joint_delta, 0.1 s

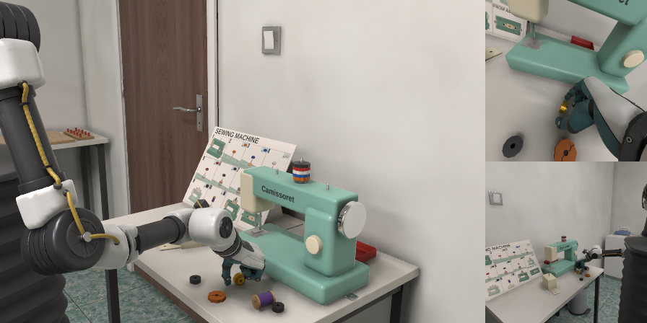R joints -6 21 88 13 -41 42, 436 -365 20, 18 28 -94, 84 -54 0, 28, tips 15 17 124, 15 77 125, 7 43 74, -10 40 66, -22 39 59. Torso joints 400. Base. Camera -429 -879 559, 84 49 -24, 51 -86 1

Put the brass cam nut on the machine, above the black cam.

R539440487337404486499t500500500i500500500m500500500r500500500l500500500 B500500500
